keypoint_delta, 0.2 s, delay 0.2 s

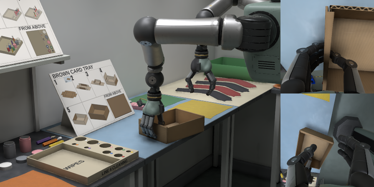R 262 473 1893, 0 100 1, 94 0 -35, 59, tips 0 -39 144, 23 38 146, 0 38 146, -23 37 146. L 49 621 1748, -2 100 -3, 75 4 66, 3, tips 0 10 142, 23 -11 145, 0 -11 145, -23 -10 144. Base. Camera 646, 0 25 97, 100 1 0

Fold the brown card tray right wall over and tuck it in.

R500500500496500501504500498t500500500i500500500m500500500r500500500 L483501522496500497504500501t500479489i500517492m500515493r500516492 B500500500
